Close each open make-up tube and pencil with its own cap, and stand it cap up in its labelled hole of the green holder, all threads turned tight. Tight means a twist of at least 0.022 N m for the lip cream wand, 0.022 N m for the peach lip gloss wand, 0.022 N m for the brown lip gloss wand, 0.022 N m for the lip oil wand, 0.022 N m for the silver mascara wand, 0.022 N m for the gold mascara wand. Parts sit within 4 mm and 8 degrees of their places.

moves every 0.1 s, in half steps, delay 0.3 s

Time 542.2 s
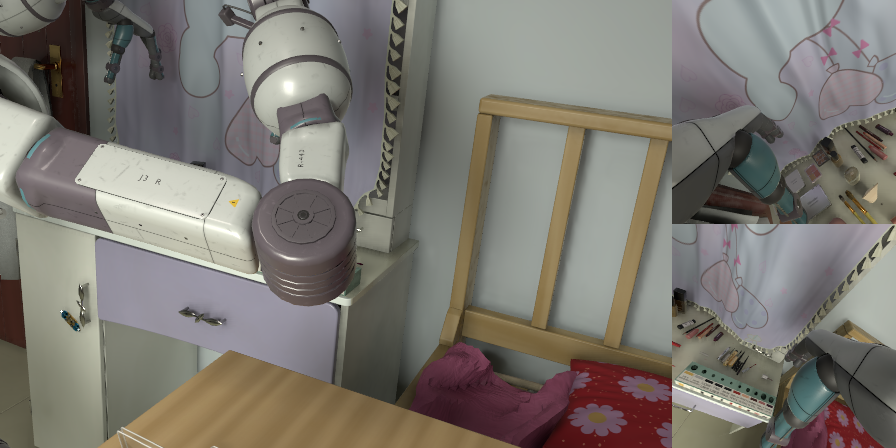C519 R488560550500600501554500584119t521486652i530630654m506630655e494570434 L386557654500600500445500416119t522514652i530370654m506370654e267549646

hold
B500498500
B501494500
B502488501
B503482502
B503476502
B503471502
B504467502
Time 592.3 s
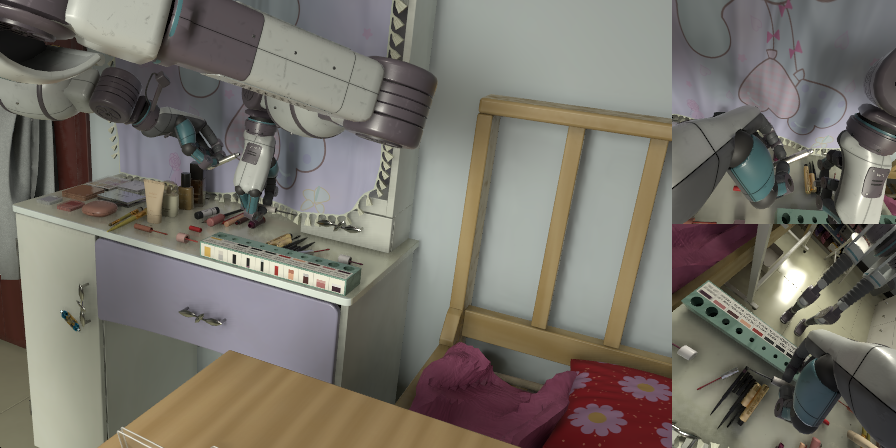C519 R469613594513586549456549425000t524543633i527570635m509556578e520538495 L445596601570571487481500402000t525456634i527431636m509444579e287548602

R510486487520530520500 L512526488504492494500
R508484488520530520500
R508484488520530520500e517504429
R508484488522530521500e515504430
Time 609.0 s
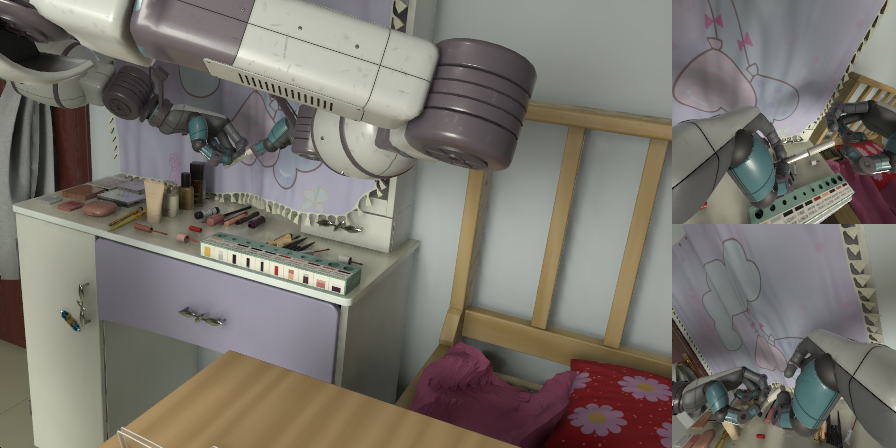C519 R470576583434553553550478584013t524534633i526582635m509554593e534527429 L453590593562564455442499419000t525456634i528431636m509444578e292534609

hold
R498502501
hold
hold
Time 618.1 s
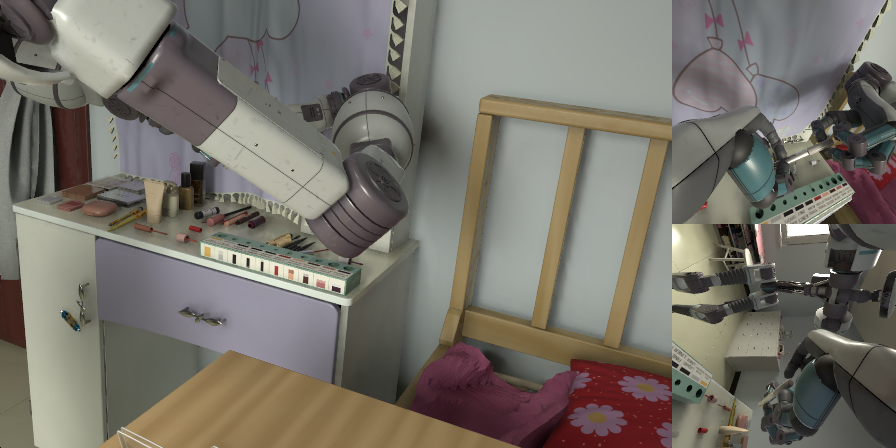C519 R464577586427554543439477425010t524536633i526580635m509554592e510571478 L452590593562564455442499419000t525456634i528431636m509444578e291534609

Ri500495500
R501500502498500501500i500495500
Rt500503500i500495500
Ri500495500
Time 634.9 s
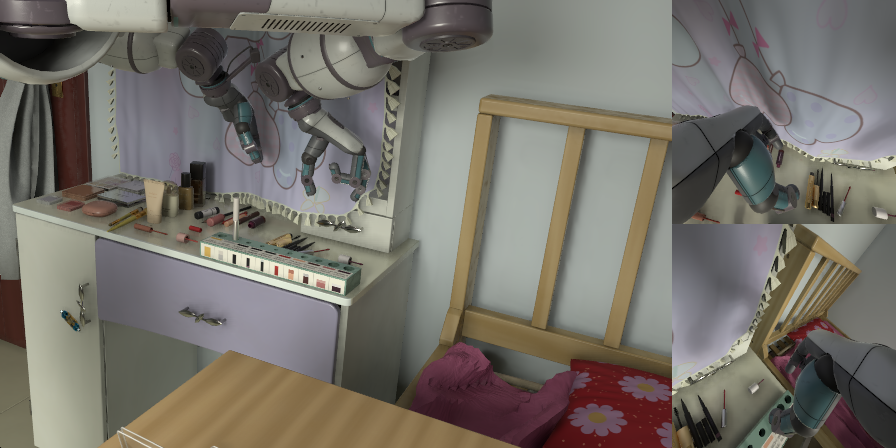C519 R508594573496600506599505490043t521514650i521602651m509554593e533501477 L462591615539590481506477403044t521486650i521398652m509445593e331519618

R574486480496532506500e504498485 L518556487512444527500e629534460
R547492488497520503500 L518570487514444527500e625548451
R522496495498510501500 L518582487517446523500e618560441
L517592488518448521500e609568434
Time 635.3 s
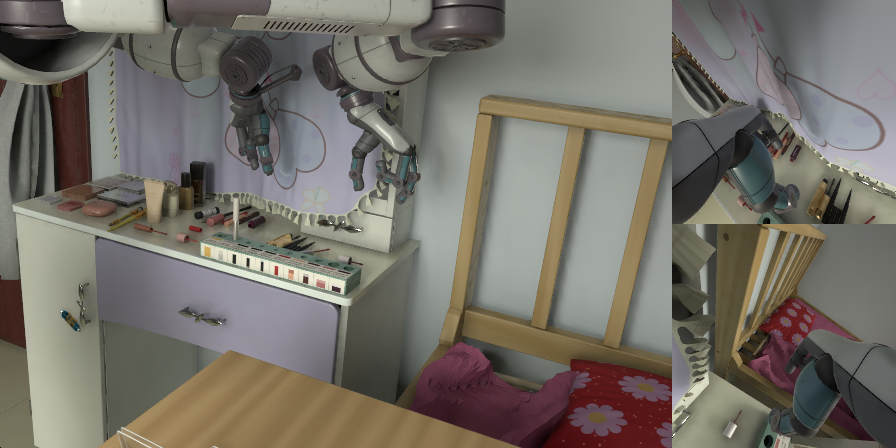C519 R530590568491599506589511457043t521514650i521602651m509554593e535500469 L465596613523597497545487412044t521486650i521398652m509445593e356520614

L513596490515456515500e588568437
L509586491513468510500e565560445
L505560496509482505500e538540463
L501534497
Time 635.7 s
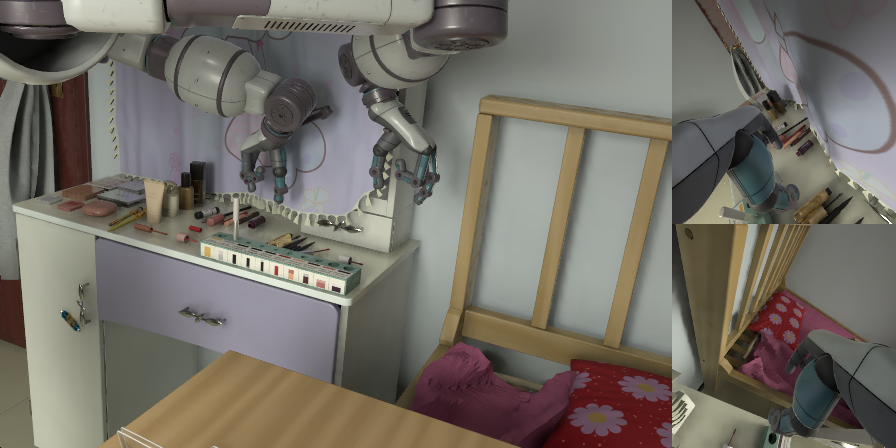C519 R536589566490599506585512448043t521514650i521602651m509554593e535500468 L468612611506599513575504434044t521486650i521398652m509445593e378531604

L498514501503498501500
hold
hold
hold
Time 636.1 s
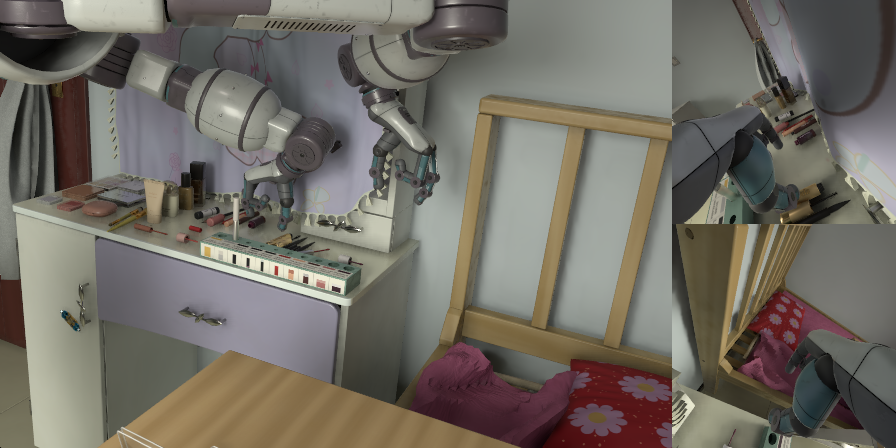C519 R536589566490599506585512448043t521514650i521602651m509554593e535500468 L469625611498598519584512447044t521486650i521398652m509445593e387540596

L502502499
L502504499
L502508499
L502510499
L502512499
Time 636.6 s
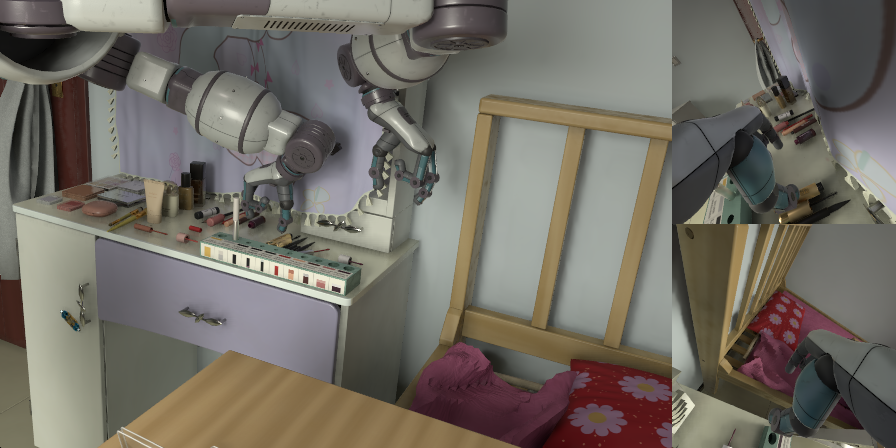C519 R536589566490599506585512448043t521514650i521602651m509554593e535500469 L469625611498598519584512447044t521486650i521398652m509445593e388540596

L500512500
L500512500
L498508501
L500506500
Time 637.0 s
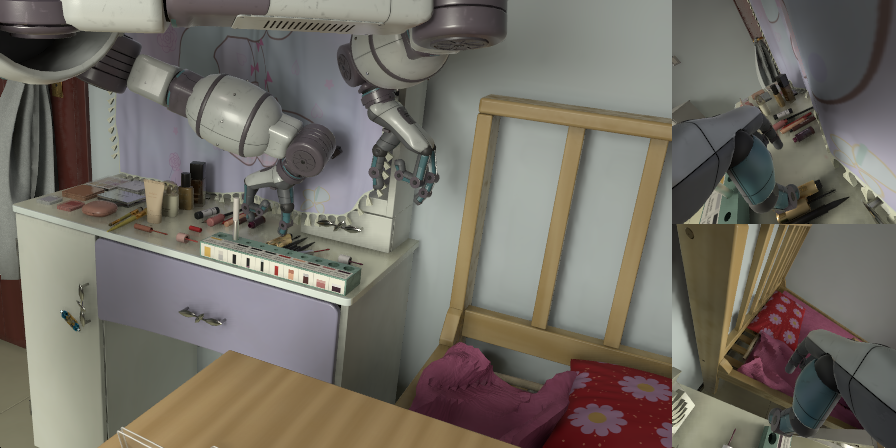C519 R536589566490599506585512448043t521514650i521602651m509554593e535500469 L469627611498598519584512447044t521486650i521398652m509445593e388541595

L498504501
L500504500
L500504500t503500500
L500506500
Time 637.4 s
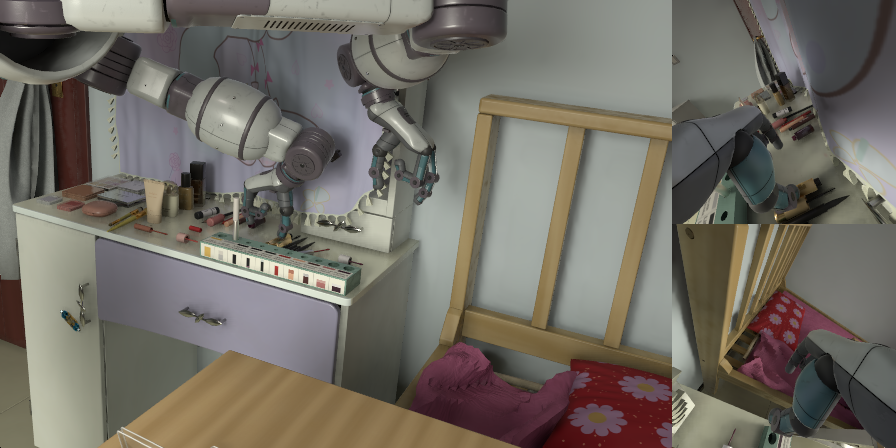C519 R536589566490599506585512448043t521514650i521602651m509554593e535500469 L469629611498598519584512447044t521486650i521398652m509445593e388542594

L500500500t499499499
Lt501500499
Lt496499499
Lt498500500
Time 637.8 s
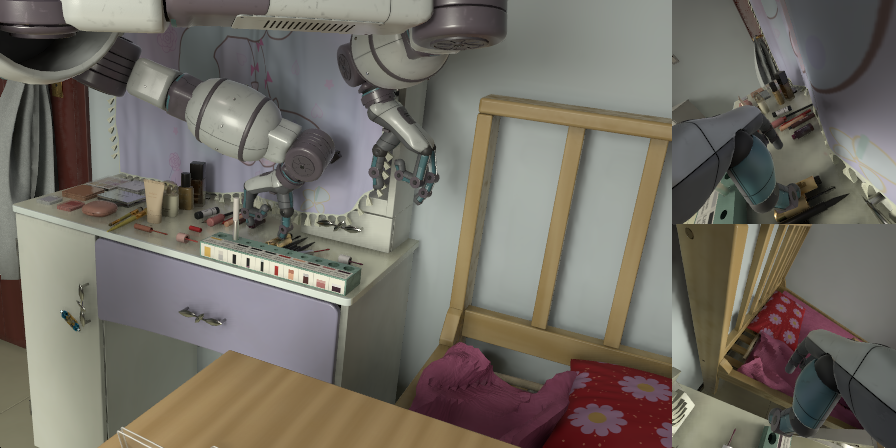C519 R536589566490599506585512448043t521514650i521602651m509554593e535500469 L469630610498598519584512447043t524486650i521398652m509445593e388543594

L500498500t498500500
hold
L498500501
L496502502t500501501
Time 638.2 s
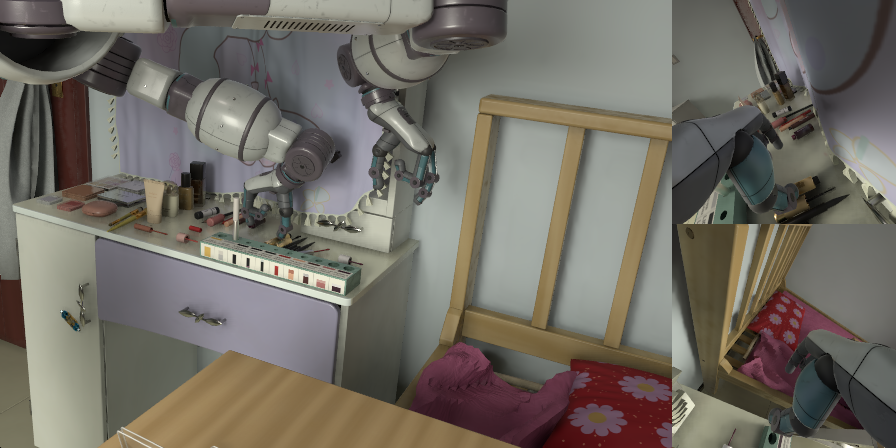C519 R536589566490599506585512448043t521514650i521602651m509554593e535500469 L469629611498598519584512447043t521485649i521398652m509445593e388543594

L492502506t499501501
L486502508t498499501
L482502513t499500500
L478502514
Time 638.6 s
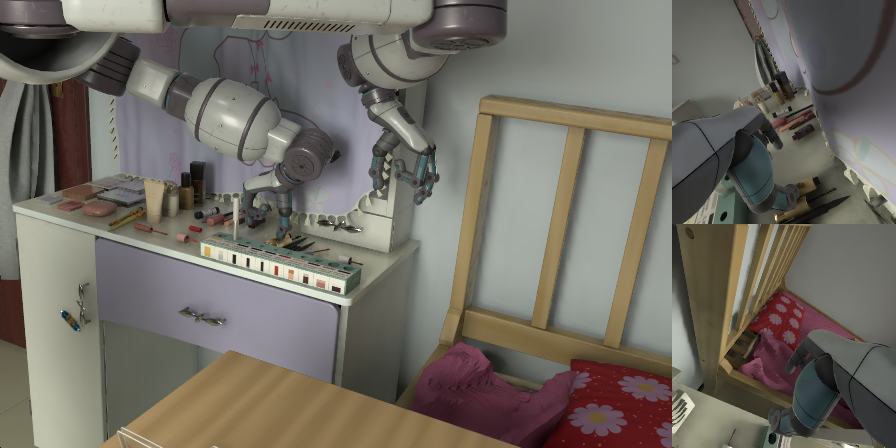C519 R536589566490599506585512448043t521514650i521602651m509554593e535500469 L469629611498598519584512447044t521486650i521398652m509445593e388543594

L475502518t501501500
L474502516t501500500
L474502516
L474502516t500499499
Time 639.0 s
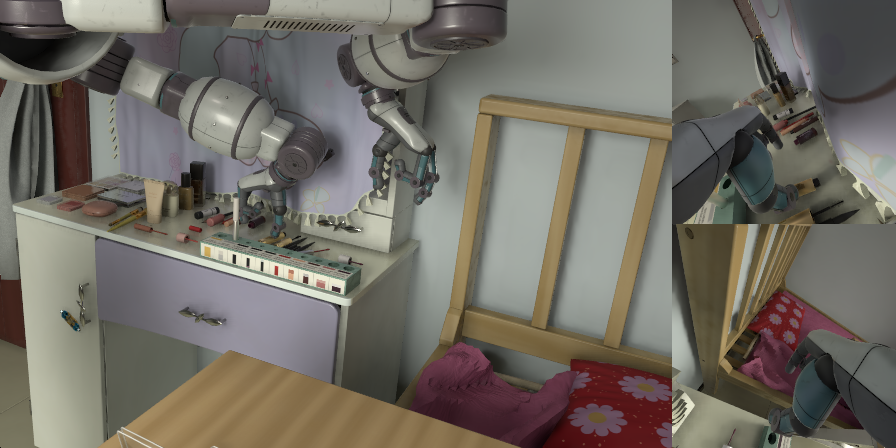C519 R536589566490599506585512448043t521514650i521602651m509554593e535500468 L465629613498598519584512447044t520486650i521398652m509445593e385543596

L478502514t500498499e480492513
L482502513t500497499
L485500511t498496499
L492500506t497496498
